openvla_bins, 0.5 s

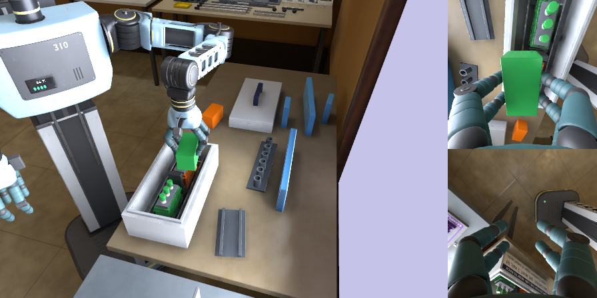R -466 123 681, 0 75 66, -56 -55 62, 41, tips 19 -29 131, 19 29 131, -19 29 131, -19 -29 131. L -98 -8 829, 0 74 67, -99 -7 9, 42, tips 19 28 130, 19 -30 131, -19 -30 131, -19 29 131. Base. Camera 735, 0 -75 -66

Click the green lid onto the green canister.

127 128 128 128 128 128 94 128 128 128 128 128 128 128 128 128 128 128 128 95 164 102 128 140 139 62 128 128 128 128 128 128 128 128 128 128 128 128 128 128 128
